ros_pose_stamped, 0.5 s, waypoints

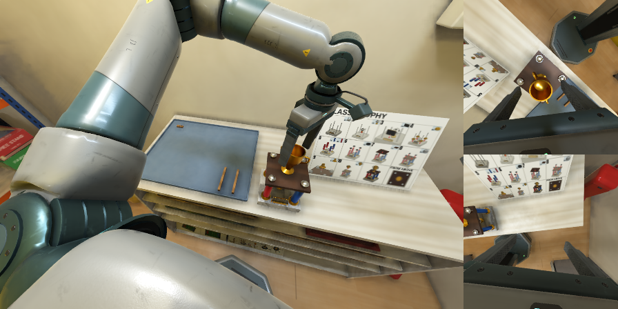R 527 -373 355, 0 0 -100, 0 -100 0, 128. L 497 10 244, 0 0 -100, -91 42 0, 106. Head 28 49. Camera 125 35 600, 58 31 -75, 47 -88 0
right_pose: {position: {x: 0.5270, y: -0.3726, z: 0.3551}, orientation: {x: -1.000, y: 0.000, z: 0.001, w: 0.000}}
right_gripper: {position: 0.1280}
left_pose: {position: {x: 0.4974, y: 0.0101, z: 0.2440}, orientation: {x: 0.536, y: -0.844, z: -0.001, w: 0.000}}
left_gripper: {position: 0.1059}
head: {pan: 0.485, tilt: 0.850}

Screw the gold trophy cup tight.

right_pose: {position: {x: 0.5271, y: -0.3725, z: 0.3551}, orientation: {x: -1.000, y: 0.000, z: 0.001, w: 0.000}}
left_pose: {position: {x: 0.4978, y: 0.0106, z: 0.2442}, orientation: {x: 0.599, y: -0.801, z: 0.002, w: 0.001}}
left_gripper: {position: 0.0285}
